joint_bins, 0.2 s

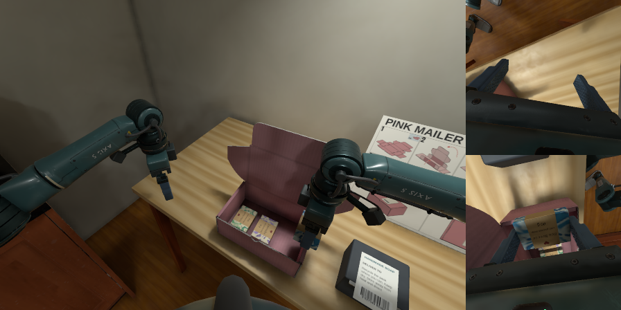R joints 62 50 -72 122 -106 96 9, 369 -184 134, -2 0 -100, -86 52 1, 80. L joints 61 34 -58 88 -115 102 -25, 513 193 142, 1 -1 -100, 94 35 0, 110. Torso joints 436. Base. Head 0 40. Camera 114 0 574, 76 0 -65, 0 -100 0

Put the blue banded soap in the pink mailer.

128 111 124 110 122 126 126 175 128 128 128 128 128 128 128 255 128 128 128 128 128 128
